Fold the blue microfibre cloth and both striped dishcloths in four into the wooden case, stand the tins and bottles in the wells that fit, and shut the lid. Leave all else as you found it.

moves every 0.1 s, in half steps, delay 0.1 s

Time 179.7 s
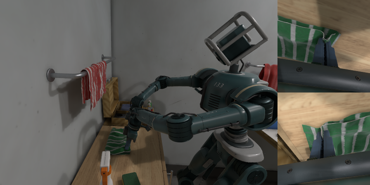C517 R484640485474597499506500400003e542568544 L487639441474597499506501400003e538569379

L502506499
hold
hold
R498502501500502500510 L499500498500500500510
R499502503500502500517e496490498 L499500498498500501518
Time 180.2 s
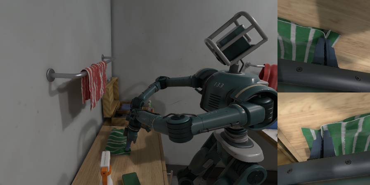C517 R485641485474597499505500400005e542569544 L487640441475597499505500400007e538570379

R500500504e498490501 L501498497
R500496504500498500517e502500503 L501496497501500502514
R500494504e502500503 L501494495
R500492504500500500508 L502492496500500500507
R502484503 L502486496
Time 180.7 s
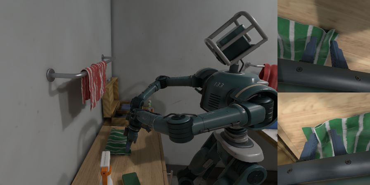C517 R485640486474597499505500400036e543567545 L487639440474596499505500400036e538569377

R505478504500500500504 L504478495500500500504
R507470505501500502500 L509470495
R510464506500500504504 L511464496499500503504e500474484
R516460507500500507500 L515460494500500507500
R523462512500500507504 L522460490501500509504
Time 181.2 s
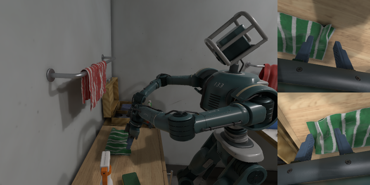C517 R487631488471596499505500400044e545564549 L490631438471596498505500400044e539564373

R527464514501500509500 L528464488501500509500
R531468517501500509500 L533468485499500510500
R533476520498500508500 L534476483498500508500
R529482522498500508500 L533484481500500507500
R517492513 L519490489
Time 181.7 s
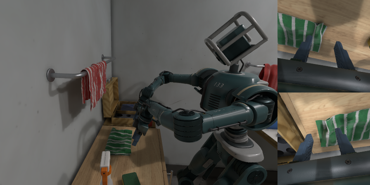C517 R495623493463593498505500400048e551561559 L499623434463593498505500400048e541560364

R506498503 L505496497501500502503
L499502498500500500500
hold
L500500500
hold
hold
